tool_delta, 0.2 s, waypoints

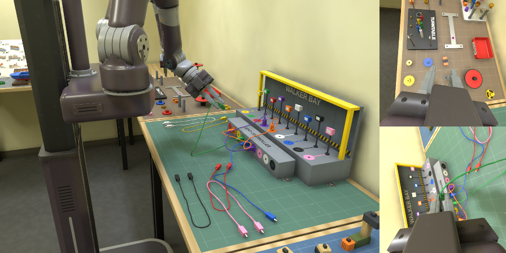R 100 328 1007, 70 64 -33, -70 71 -12, 12. L -104 344 1575, -1 78 62, 100 -3 6, 36. Base. Camera 531, 0 38 92, 100 1 0

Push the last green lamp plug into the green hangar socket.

R449485494504490465488 L500500500 B500500500
